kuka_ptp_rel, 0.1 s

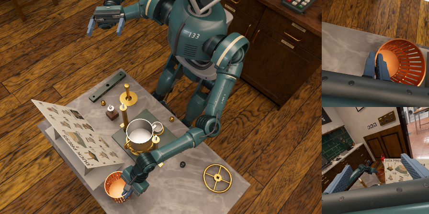R joints 49 45 -5 141 -117 71 39, 418 -149 507, 78 62 -7, 60 -78 -20, 110. L joints 58 24 -42 52 -142 61 16, 717 284 106, 57 0 -82, 0 -100 0, 5. Torso joints 402. Base. Camera 782 502 1178, -38 -34 -86, -72 70 4

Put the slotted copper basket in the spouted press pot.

L: PTP_REL {A1 0.33, A2 0.21, A3 0.06, A4 0.64, A5 0.09, A6 0.94, A7 0.39}
L: GRIP(0.3)
